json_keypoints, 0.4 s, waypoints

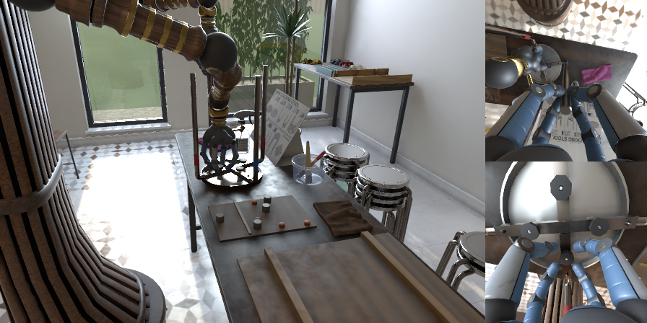R 572 139 67, -1 0 -100, -48 -88 0, 47, tips 0 -33 179, 33 0 179, 0 33 179, -33 0 178. L 571 314 424, 0 0 -100, -82 57 0, 14, tips 0 16 179, 17 0 179, 0 -18 180, -17 0 179. Base. Camera 301 -1199 685, 24 88 -40, 96 -26 1
{"right": {"points": [572.6, 138.5, 186.6, 588.0, 168.0, 66.5, 556.0, 109.1, 66.6], "thumb": [0.0, -33.4, 178.7], "index": [33.4, -0.5, 179.1], "middle": [0.2, 33.1, 178.6], "ring": [-33.1, -0.1, 178.4]}, "left": {"points": [571.2, 314.1, 543.6, 556.9, 323.9, 423.6, 584.6, 304.5, 423.5], "thumb": [0.0, 15.9, 179.2], "index": [17.0, 0.0, 178.7], "middle": [0.3, -17.6, 179.9], "ring": [-16.8, -0.4, 179.2]}, "base": [0.0, 0.0, 0.000]}

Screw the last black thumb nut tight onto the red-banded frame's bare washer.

{"right": {"points": [572.9, 138.4, 186.6, 583.8, 157.8, 66.6, 560.5, 119.1, 66.7], "thumb": [0.0, -20.7, 178.7], "index": [19.7, -0.5, 178.1], "middle": [0.2, 21.7, 178.6], "ring": [-21.8, -0.1, 178.4]}, "left": {"points": [571.3, 314.0, 543.4, 562.7, 320.0, 423.4, 579.0, 308.5, 423.4], "thumb": [-2.0, 3.8, 171.9], "index": [3.9, -0.8, 171.6], "middle": [-0.7, 1.3, 169.7], "ring": [0.2, -0.4, 170.2]}, "base": [-0.1, 0.0, 0.000]}
